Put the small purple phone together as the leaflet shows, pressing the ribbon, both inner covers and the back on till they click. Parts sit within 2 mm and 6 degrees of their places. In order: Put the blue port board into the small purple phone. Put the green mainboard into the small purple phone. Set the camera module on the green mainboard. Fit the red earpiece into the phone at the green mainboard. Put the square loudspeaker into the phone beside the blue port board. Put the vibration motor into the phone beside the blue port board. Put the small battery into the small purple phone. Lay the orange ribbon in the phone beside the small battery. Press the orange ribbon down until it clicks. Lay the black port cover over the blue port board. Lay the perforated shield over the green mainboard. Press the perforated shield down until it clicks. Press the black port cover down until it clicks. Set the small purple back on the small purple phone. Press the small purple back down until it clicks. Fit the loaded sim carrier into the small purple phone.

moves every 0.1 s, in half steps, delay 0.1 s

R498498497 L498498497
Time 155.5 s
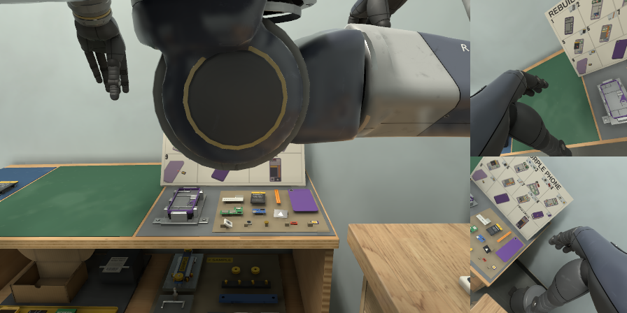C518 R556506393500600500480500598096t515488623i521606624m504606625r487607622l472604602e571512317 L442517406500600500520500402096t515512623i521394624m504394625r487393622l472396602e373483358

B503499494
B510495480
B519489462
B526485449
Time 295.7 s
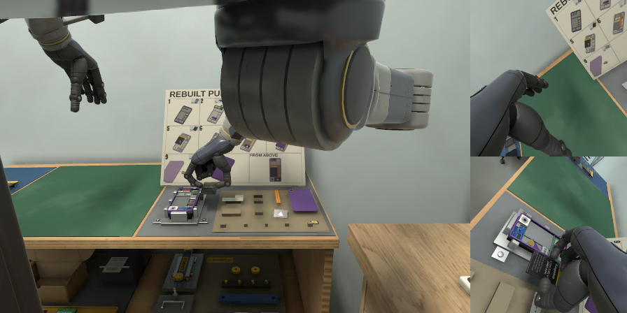C518 R479581428502600502401501514020t517522607i517570608m506545562r490542556l478542551e561521373 L417525426500600500494500400096t515512623i521394624m504394625r487393622l472396602e347499370

R433510482503496501500e466506525
R452516486e473508518
R476514492e483506511
R491506497
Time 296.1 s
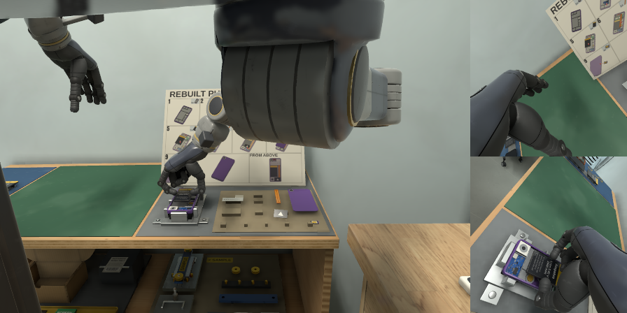C518 R465584425502600503401501512020t517522607i517570608m506545562r490542556l478542551e554521379 L417525426500600500494500400096t515512623i521394624m504394625r487393622l472396602e347499370

R499504498
R501506497
R501506497
hold
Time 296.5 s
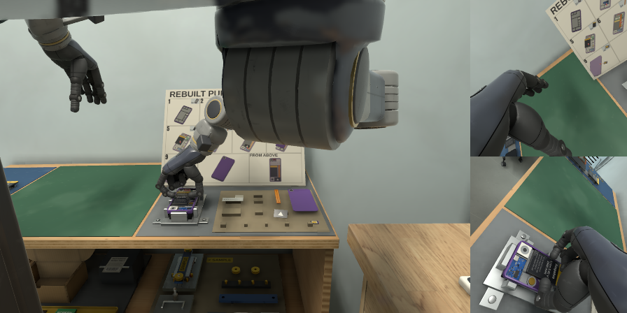C518 R464585425502600503401501512020t517522607i517570608m506545562r490542556l478542551e553522380 L417525426500600500494500400096t515512623i521394624m504394625r487393622l472396602e347500370

R499502498
hold
R496500498
R496498498503498501500
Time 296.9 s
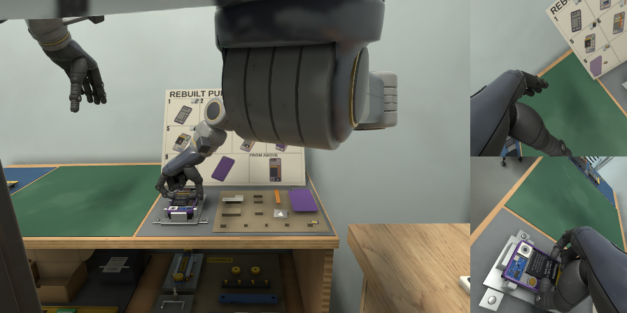C518 R464586425502600503401501512020t517522607i517570608m506545562r490542556l478542551e552523380 L417525426500600500494500400096t515512623i521394624m504394625r487393622l472396602e347500370

R496498498507500500500
R499498496512500499500
hold
hold
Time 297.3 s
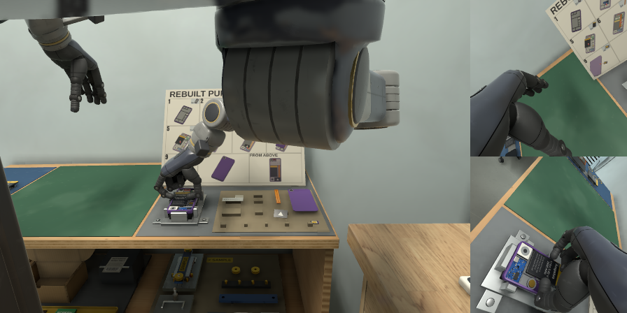C518 R463586425502600509401501512020t517522607i517570608m506545562r490542556l478542551e553522379 L417525426500600500494500400096t515512623i521394624m504394625r487393622l472396602e347500370

R499500496
R501500494
R501498494500500507500
R502500496500500514500
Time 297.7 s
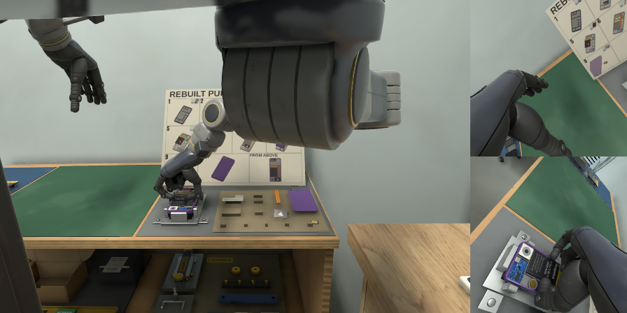C518 R463586425501600509401500512020t517522607i517570608m506545562r490542556l478542551e553522379 L417525426500600500494500400096t515512623i521394624m504394625r487393622l472396602e347500370

hold
R501500497499500503500
R501498497
hold
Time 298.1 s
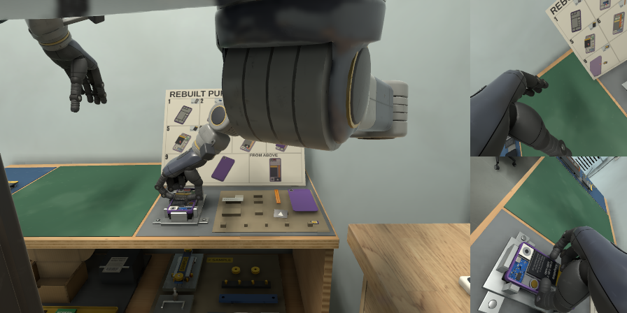C518 R463586424495600508401494512020t516522607i517570608m506545562r490542556l478542551e555526377 L417525426500600500494500400096t515512623i521394624m504394625r487393622l472396602e347500370

Rt500505498i501494498
Rt500502499i500498499
Rt500499500i500501500
Rt500497500i500502500
Ri500503500
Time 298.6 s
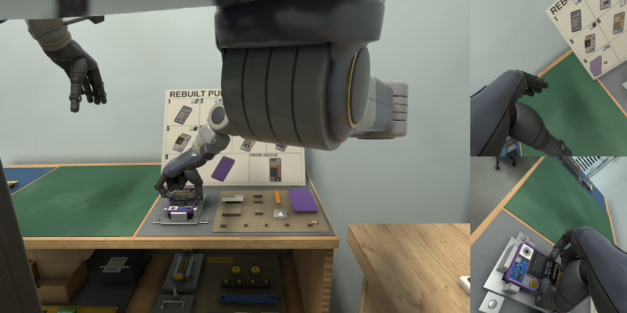C518 R463586424495600508401494512020t516522607i517570608m506545562r490542556l478542551e555526377 L417525426500600500494500400096t515512623i521394624m504394625r487393622l472396602e347500370

Rm500499504r500498502l500499501
Rm500499506r500498506l501498505
Rt501501500m500500506l500499504
Rm500500506l500499503
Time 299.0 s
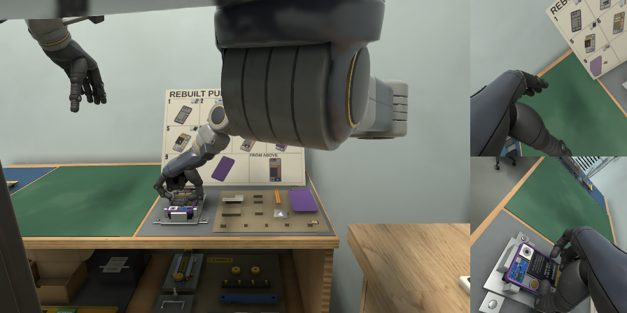C518 R463586424495600508401494512024t516520607i517573608m506544566r490541558l478540553e555526377 L417525426500600500494500400096t515512623i521394624m504394625r487393622l472396602e347500370

Rm500500506r500500502l501498503
Rr500500502l501499503
R501496497r500500502
R501490497r500500502l500500502
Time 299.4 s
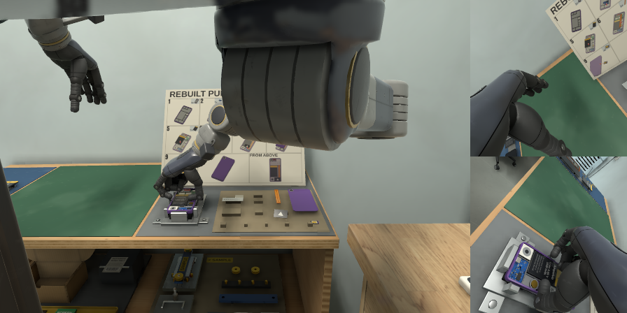C518 R463586424495600508401494512023t517520607i517573608m506544573r490540563l479538557e555526377 L417525426500600500494500400096t515512623i521394624m504394625r487393622l472396602e347500370

R503482498r500500502
R510478501497500499500r500500502l500500501e502482503
R532476508494500499500
R559478516495502496500
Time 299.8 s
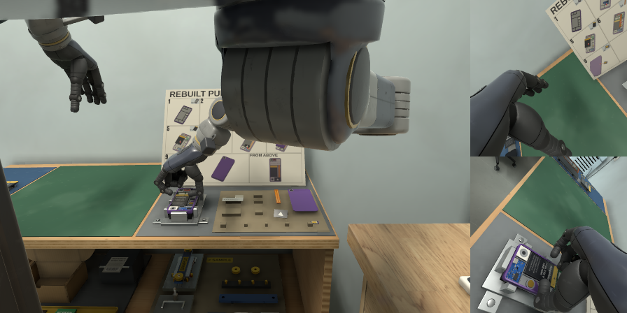C518 R464583424495600508401494512023t517521607i517573608m506544574r490540565l478539559e556523377 L417525426500600500494500400096t515512623i521394624m504394625r487393622l472396602e347500370

R583484520495502496500
R595490524495500496500e530498473
R585494520493500497500e519496482
R567494518493502497500e511496491
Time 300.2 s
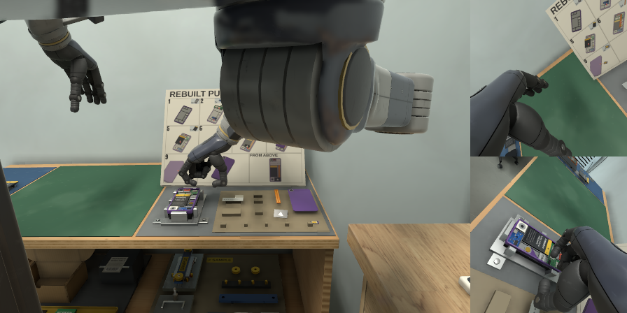C518 R481579429498600504401498513023t517521607i517573608m506544574r490540566l478539559e562522372 L417525426500600500494500400096t515512623i521394624m504394625r487393622l472396602e347500370

R541498511
R522498504498500497500
R510498501
hold
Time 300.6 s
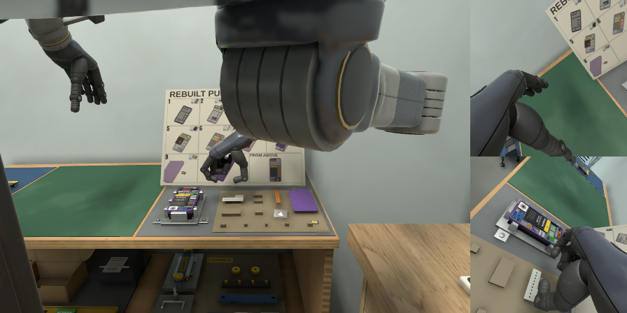C518 R492579432500600500401500514023t517521607i517573608m506544574r490540566l478539559e564522370 L417525426500600500494500400096t515512623i521394624m504394625r487393622l472396602e347500370

hold
R517500501t501509500i501491500
R538502503t500508499i500497499
R562504507t501514495i502488494m500500498r500500498l501501498e515502483
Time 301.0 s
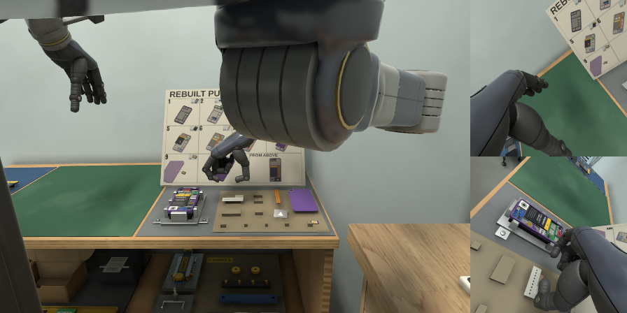C518 R493579432500600500401500514020t517522607i517571608m506544574r490540566l478539559e564522370 L417525426500600500494500400096t515512623i521394624m504394625r487393622l472396602e347500370

R579506510t500502500i500495500m500500501r500500501l501500500e515502483
R591512514t500503501i500497502r500500501e512508485
R591516514t500496502i500499503r500500501e508510487
R576520510t500500501e504510492
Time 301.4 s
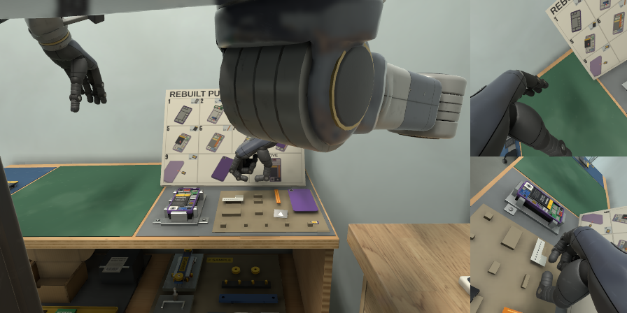C518 R510581435500600500401500514007t518531606i518563607m506544574r490540566l479539559e568523365 L417525426500600500494500400096t515512623i521394624m504394625r487393622l472396602e347500370

R557522506t500502498i501495498m500500499
R534516504501500497500t502515493i503485492m500500497r500500497l500501498
R516508502t500503499i500497499m500500499r500500499l500501500
Rt499497502i498505503m500500501r500500501l500500501
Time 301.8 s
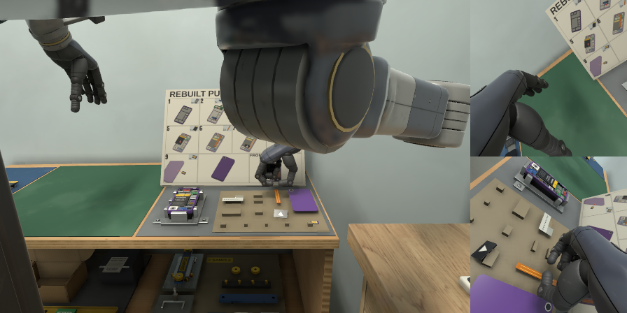C518 R523585437500600500401500514000t518535604i520556605m506544573r490540566l479539559e569525363 L417525426500600500494500400096t515512623i521394624m504394625r487393622l472396602e347500370

hold
Rr500500501
hold
R501500497
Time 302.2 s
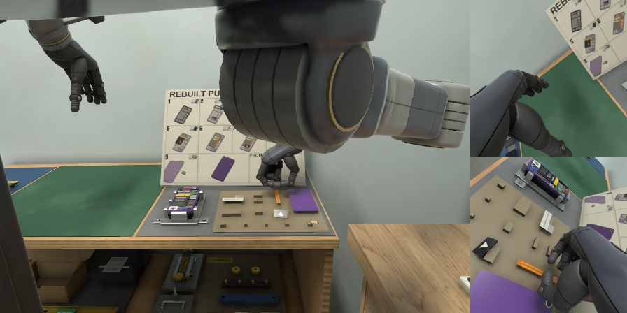C518 R524586437501600500401501514004t517533606i518561608m506544574r490540566l479539560e569525363 L417525426500600500494500400096t515512623i521394624m504394625r487393622l472396602e347500370

R501508497
R499518498
R499522498
R499520498
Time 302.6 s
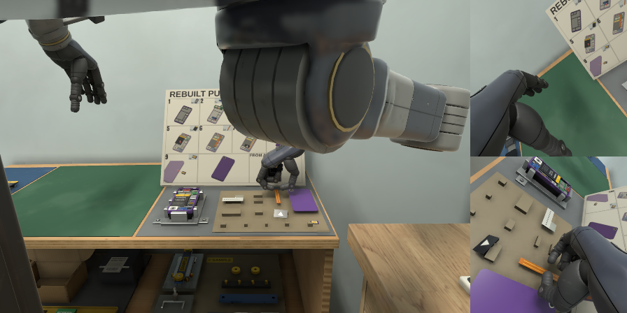C518 R524588437501600500401501514005t517533606i518561608m506544574r490540566l479539560e569527363 L417525426500600500494500400096t515512623i521394624m504394625r487393622l472396602e347500370

R501516497
R501512497
R501508497
R499504498
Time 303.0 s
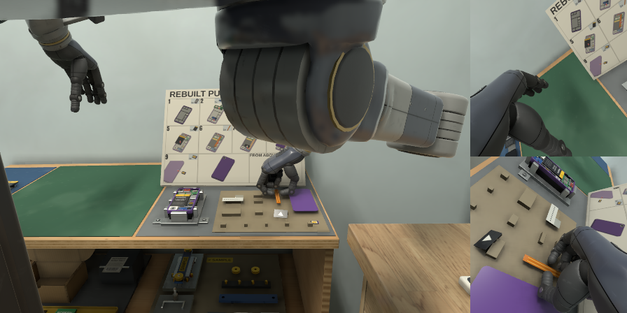C518 R524592437501600500401501514005t517533606i518561608m506544574r490540566l479539560e568529363 L417525426500600500494500400096t515512623i521394624m504394625r487393622l472396602e347500370

hold
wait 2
Rt501505500i501495500
hold
hold
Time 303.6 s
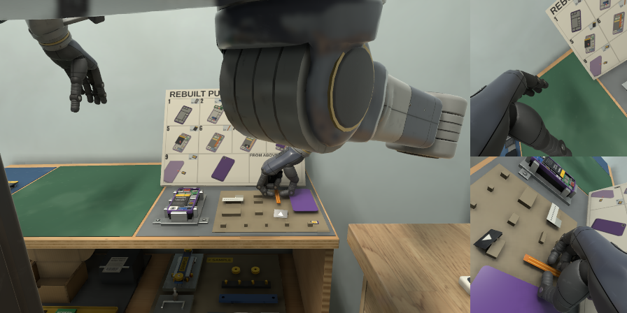C518 R524592437501600500401501514003t517534606i518560608m506544574r490540566l479539560e568529363 L417525426500600500494500400096t515512623i521394624m504394625r487393622l472396602e347500370

hold
Rt500498499i500498499
Rt500500499i500496498m500500498r500500498l500500498
Rm500500497r500500497l501500497
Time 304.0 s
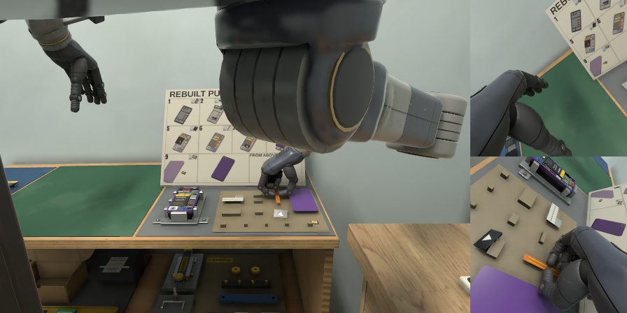C518 R524592437501600500401501514000t518537606i519557608m506544574r490540566l479539560e568529363 L417525426500600500494500400096t515512623i521394624m504394625r487393622l472396602e347500370

Rt500503499i501496499m500500497r500500497
Rm500500497r500500497l501500497
Rm500500497r500500497
Rt500504498i500496498m500500497r500500497l500500498
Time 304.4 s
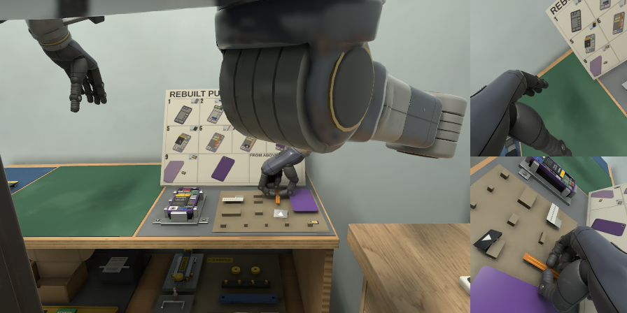C518 R524592437501600500401501514000t518536606i519555608m506544571r490540563l479539556e568529363 L417525426500600500494500400096t515512623i521394624m504394625r487393622l472396602e347500370

Rm500500497r500500497l500501498
R501496497
R501492497m500500497r500501498l500501498
R502486499
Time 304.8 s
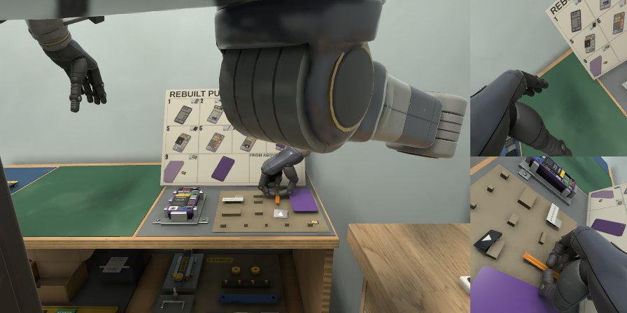C518 R524592437501600500401501514000t517536606i519554608m507544567r490540559l479540554e568529363 L417525426500600500494500400096t515512623i521394624m504394625r487393622l472396602e347500370

R501482497
R499478498t501503499r499502499l500501500e501488504
R499478498e502482503
R498482497m500500501r500501500
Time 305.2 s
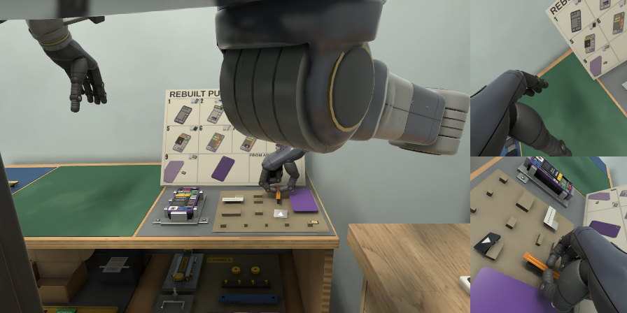C518 R524589437501600500401501514000t517536606i519554608m507544565r490541558l479541552e568527363 L417525426500600500494500400096t515512623i521394624m504394625r487393622l472396602e347500370

R499488498i501497499r500500501l500500501
Rt500502499m500500502
Ri500498499m500500502r500499502l501499502
Ri500499499m500500503r500499502
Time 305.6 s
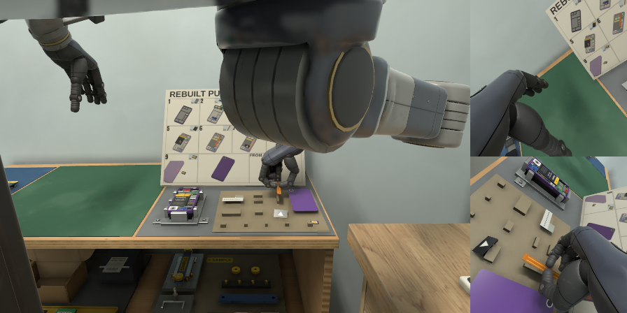C518 R524586437501600500401501514000t518536607i519554608m507544566r490542559l478541553e569525363 L417525426500600500494500400096t515512623i521394624m504394625r487393622l472396602e347500370

Rt500501499m500500503r500499503l501499502
Rl500499502
R492492496i500499500m500500502r500500502
R478480493501498502500m500500502l500500502
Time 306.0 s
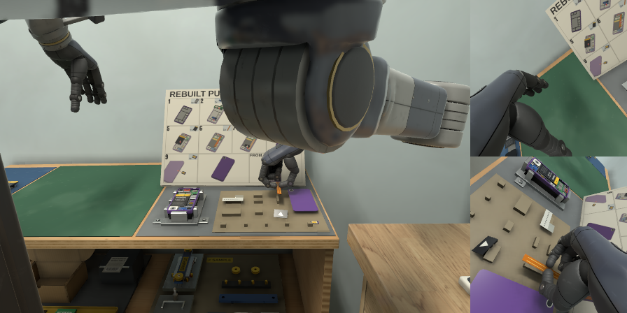C518 R524586437501600500401501514000t517536606i519554607m507544569r490541562l479540556e569525363 L417525426500600500494500400096t515512623i521394624m504394625r487393622l472396602e347500370

R458474487501496502500r500500501
R432474480500496500500
R411482478r500500501e489488517
R400492475502498499500e486488522
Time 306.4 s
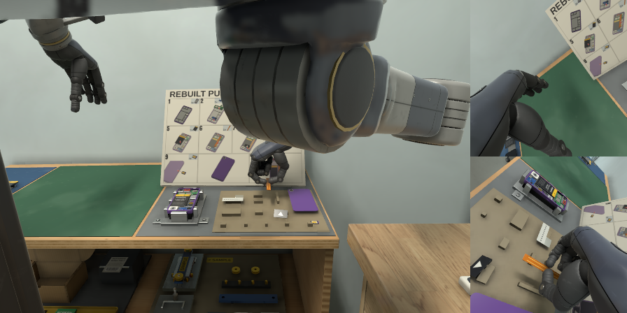C518 R515582435500600500401500511000t517536606i519554608m507544571r490541563l479540557e569524364 L417525426500600500494500400096t515512623i521394624m504394625r487393622l472396602e347500370

R396498473502496499500t500501500m500500501e479496526
R395498471500496500500e472500530
R397500472e467498534
R397502472501496502500e462498537
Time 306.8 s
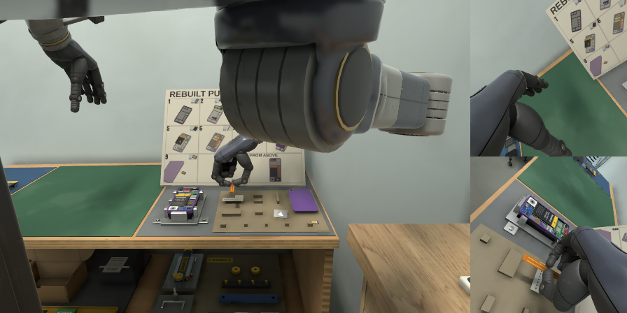C518 R492581430501600501400501509000t517536606i519554608m507544572r490541564l479540558e564522369 L417525426500600500494500400096t515512623i521394624m504394625r487393622l472396602e347500370

R410508476e459500537
R433518482500498500500
R459520489500498500500
R481514493
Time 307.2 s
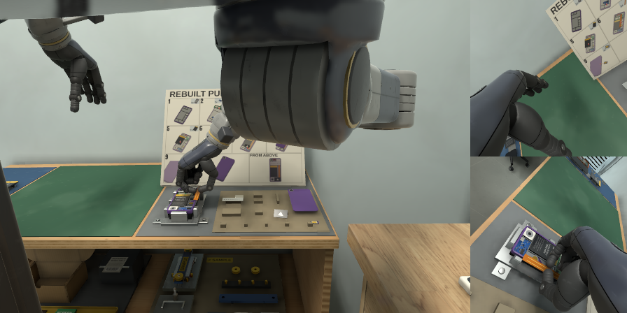C518 R472583425501600501400501507000t517536606i519554608m507544572r490541564l479540558e557522377 L417525426500600500494500400096t515512623i521394624m504394625r487393622l472396602e347499370

R495506496
R501502497
R502502496
R502502499
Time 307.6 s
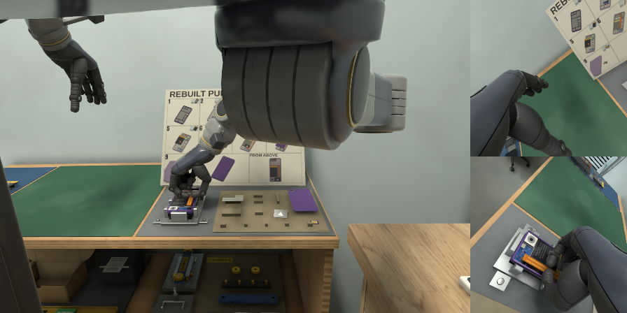C518 R469585424501600501400501506000t517536606i519554608m507544572r490541564l479540558e555524378 L417525426500600500494500400096t515512623i521394624m504394625r487393622l472396602e347500370

R502502499
R501502497
hold
hold
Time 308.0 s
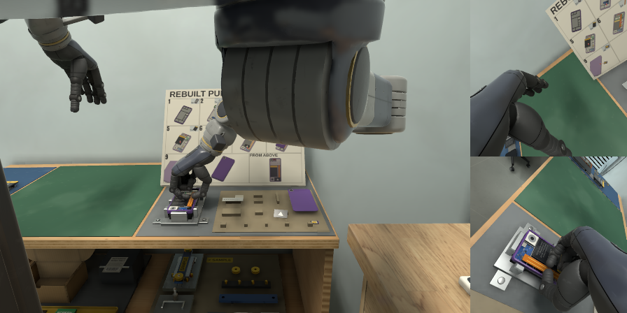C518 R470586424501600501400501506000t517536607i519554608m507544572r490541564l479540558e555524377 L417525426500600500494500400096t515512623i521394624m504394625r487393622l472396602e347500370

hold
Ri500500499r500500501l500500501
Rt500499500i499502500m499500502
Ri499505500r500500502l500500501
Rt500498500i499505500
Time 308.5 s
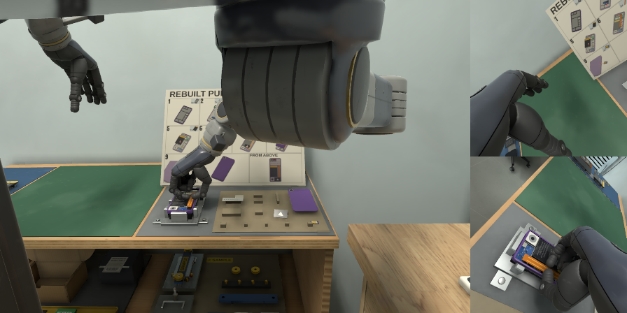C518 R470586424501600501400501506000t517536606i519554608m507544572r490541564l478540558e555524377 L417525426500600500494500400096t515512623i521394624m504394625r487393622l472396602e347500370

Rm500500501r500499501l501499501
Ri500502500
hold
hold
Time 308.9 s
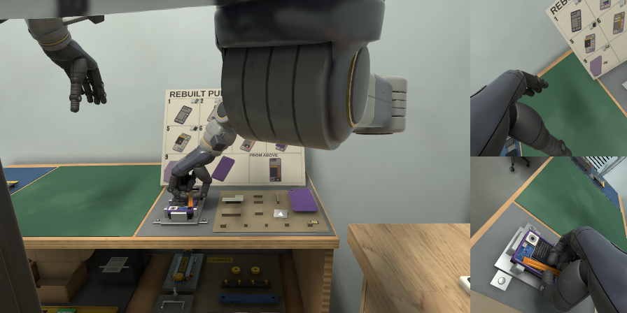C518 R470586424501600501400501506002t517534606i518560608m506544574r490540566l479539560e555524377 L417525426500600500494500400096t515512623i521394624m504394625r487393622l472396602e347500370

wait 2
R502496499
R502494499
R501492497
R501494497
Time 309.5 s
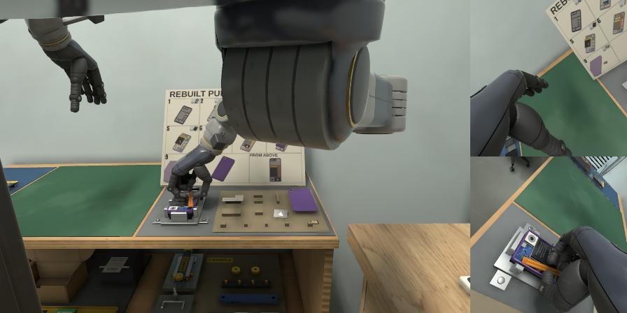C518 R470586424501600501400501506002t517534606i518560608m506544574r490540566l479539560e555524377 L417525426500600500494500400096t515512623i521394624m504394625r487393622l472396602e347500370

R502494499
R502492499
R501488497501508502500
R502486499501522502500
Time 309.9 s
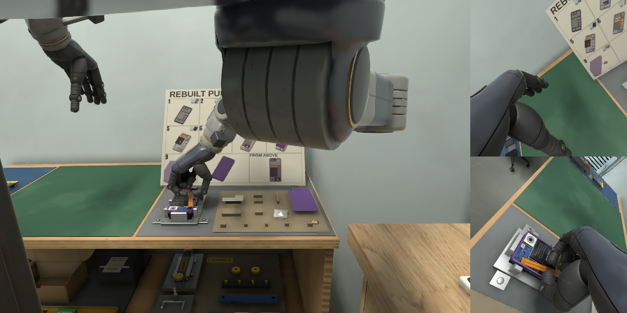C518 R470584424501600501400501507002t517534606i518560608m506544574r490540566l479539560e555523377 L417525426500600500494500400096t515512623i521394624m504394625r487393622l472396602e347500370

R502488499500532500500e512472497
R502488499500534500500
R503486501500534500500
R504486499500534500500
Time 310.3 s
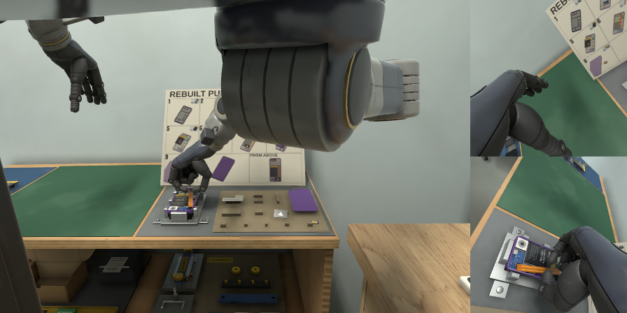C518 R470581425501600501405501530002t517534606i518560608m506544574r490540566l479539560e558518376 L417525426500600500494500400096t515512623i521394624m504394625r487393622l472396602e347500370

R504488499500534500500
R504486499500536500500
R504486499498536501500e499464503
R506488501499536503500e497464502
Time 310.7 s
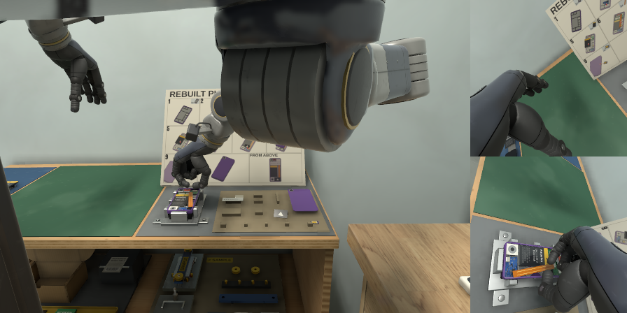C518 R471578425501600501416500555002t517534606i518560608m506544574r490540566l479539560e560511375 L417525426500600500494500400096t515512623i521394624m504394625r487393622l472396602e347500370

R506490501500536500500
R504488499500534500500
R506488501500534500500
R506488501500536500500
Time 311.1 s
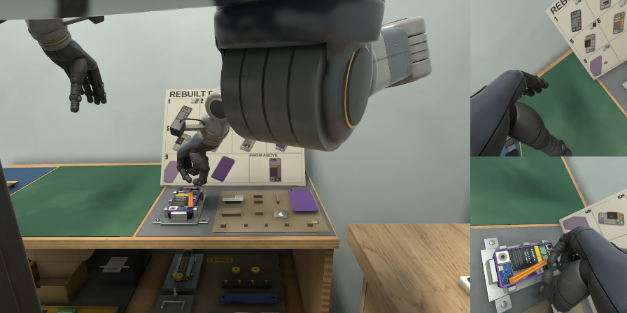C518 R472576426500600500433500575002t517534606i518560608m506544574r490540566l479539560e559504376 L417525426500600500494500400096t515512623i521394624m504394625r487393622l472396602e347500370

R506488501500536500500
R504490499500536500500e491496508
R503494501501530502500e491496508
R502496499501520502500
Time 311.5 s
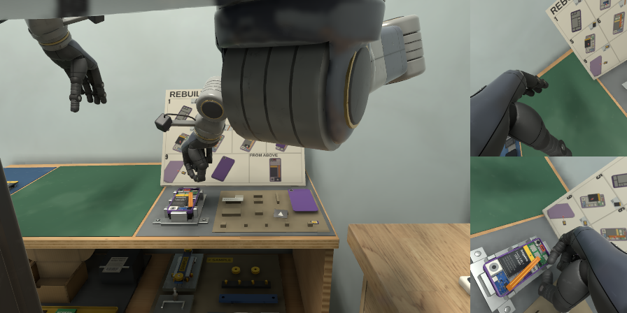C518 R473574426500600501456500590002t517534606i518560608m506544574r490540566l479539560e558503377 L417525426500600500494500400096t515512623i521394624m504394625r487393622l472396602e347500370

R501498497500510500500
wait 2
R502498499500500500500
hold
Rt504502501i499503502m500500501
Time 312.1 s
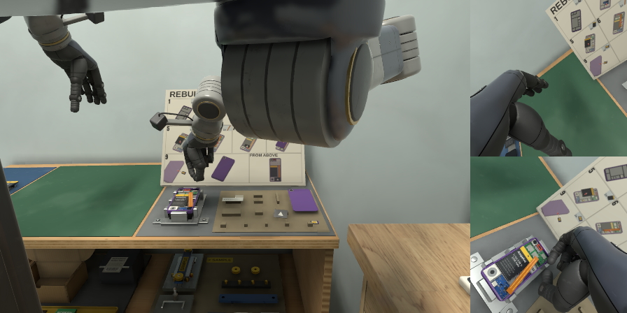C518 R473574427500600501462499593002t517534606i518560608m506544574r490540566l479539560e557503378 L417525426500600500494500400096t515512623i521394624m504394625r487393622l472396602e347499370

Rt524513502i498520510m499502517r500500505l500500501
Rt541529495i500552508m498527544r498509535l499500514
Rt542544482i503568494m497579544r493552554l492521540
Rt522550470i508554484m499599514r492596530l483564537
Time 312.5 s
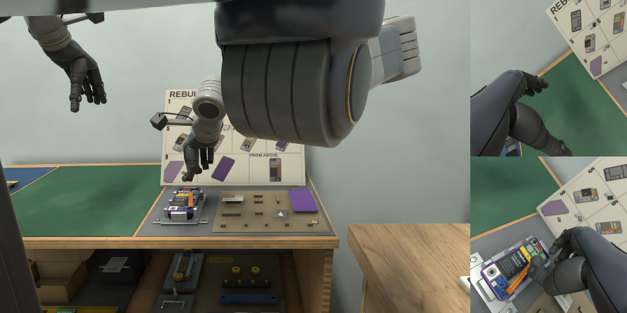C518 R473574427500600501462499593009t551552607i517597619m505556609r490541590l479538569e557503378 L417525426500600500494500400096t515512623i521394624m504394625r487393622l472396602e347499370

Rt497544470i508527485m500580481r495588499l479577512
Rt489527480i506510492l487558488
Rt495510491i502500501m501510490l497523487
R501500497t498494504i495478517m500480514r500494504l500505496
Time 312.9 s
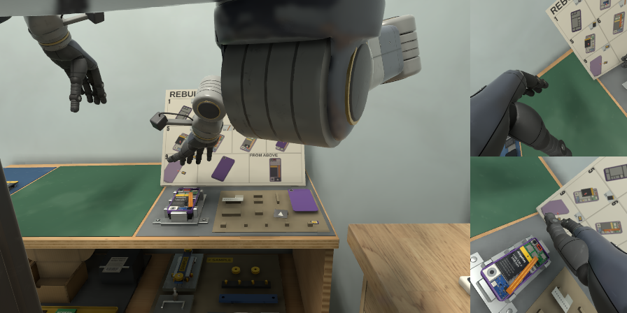C518 R473574427500600501462499593027t559602574i526638602m504651604r483637605l459616592e557503378 L417525426500600500494500400096t515512623i521394624m504394625r487393622l472396602e347499370

Rt495478513i491445526m499431520r502455517l502483510
Rt483464514i492422518m501401488r505414496l511441509
Rt471456503i498434505m502421458r507417459l517424479
Rt472465495i501462496m503463457r505452451l513446460
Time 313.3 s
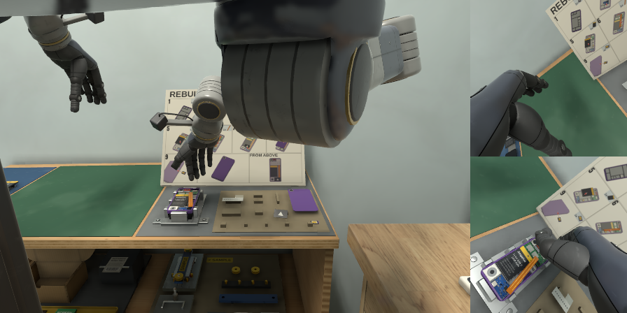C518 R473574427500600500462499593000t547576588i516572629m504562611r486567613l467576604e557503378 L417525426500600500494500400096t515512623i521394624m504394625r487393622l472396602e347499370

Rt480477494i501485496m501492479l509481465
Ri500497499m501498493l503498487
Rt496496499i500499500m500500495r500500494l501500495
R501500497500506500500t498497499i500499500m500500496l500500496
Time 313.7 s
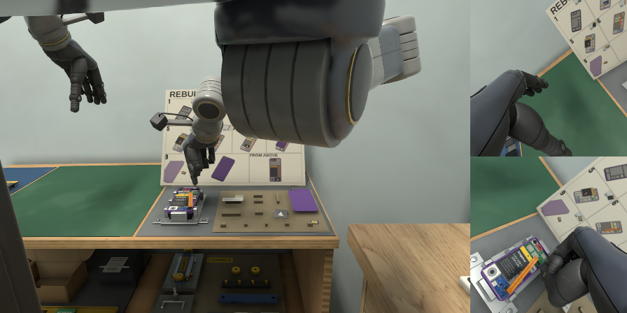C518 R473574426500600501462499593000t522546581i517548624m506543578r490540571l477539563e557503378 L417525426500600500494500400096t515512623i521394624m504394625r487393622l472396602e347499370

R499504496500516500500t499498499
R496510493500522500500i500499500
R493514490500526500500
R492518488500528500500e470512520
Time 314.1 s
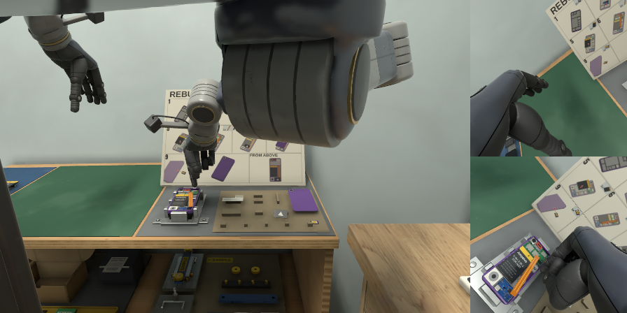C518 R473575426500600500474500597000t521544581i517548625m506543575r490540566l477539560e555505379 L417525426500600500494500400096t515512623i521394624m504394625r487393622l472396602e347499370

R493520490500528500500e470516520
R493518490500528500500e467518519
R494514492500528500500
R496508493499522498500
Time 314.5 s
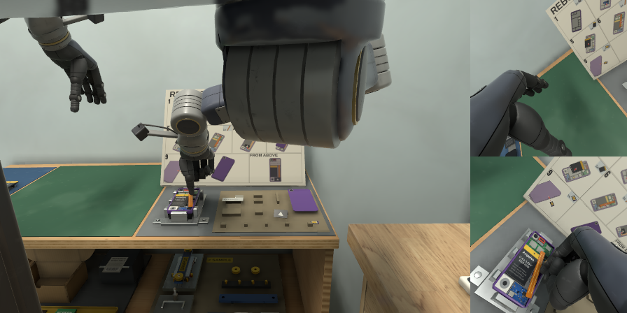C518 R471580424500600500496500600000t521544580i517547624m506543575r490540566l477539560e549509383 L417525426500600500494500400096t515512623i521394624m504394625r487393622l472396602e347499370

R498504497499514498500
R501504497
R501506497
R501506497
